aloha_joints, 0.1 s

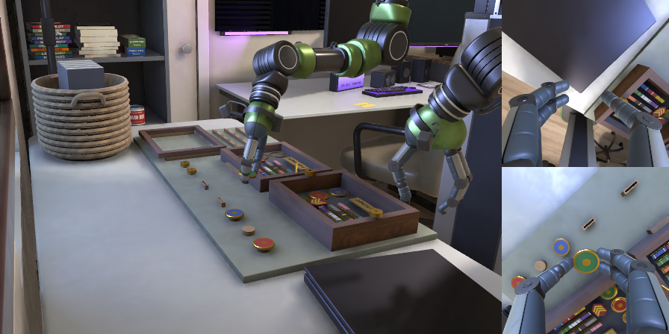R joints 11 7 86 20 -58 129, 577 -307 844, 7 -18 -98, -86 -50 3, 32, tips 0 -25 145, 12 25 147, -12 25 146. L joints -10 16 82 39 -87 106, 564 66 889, -1 0 -100, 8 -100 0, 47, tips 0 32 145, 12 -32 147, -12 -32 147. Torso joints 713. Base. Camera 1313 333 1196, -72 -61 -33, -66 75 2
[-0.174, 0.278, 1.427, 0.673, -1.513, 1.857, 0.37, 0.000, 0.032, 0.145, 0.012, -0.032, 0.147, -0.012, -0.032, 0.147, 0.191, 0.117, 1.505, 0.355, -1.018, 2.253, 0.26, 0.000, -0.025, 0.145, 0.012, 0.025, 0.147, -0.012, 0.025, 0.146, 0.713, 0.000, 0.000, 0.000]

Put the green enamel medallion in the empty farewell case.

[-0.174, 0.278, 1.427, 0.673, -1.513, 1.857, 0.37, 0.000, 0.033, 0.145, 0.012, -0.032, 0.147, -0.012, -0.032, 0.147, 0.301, -0.006, 1.641, 0.368, -1.042, 2.123, 0.14, 0.000, -0.018, 0.143, 0.012, 0.017, 0.145, -0.012, 0.018, 0.145, 0.713, 0.000, 0.000, 0.000]
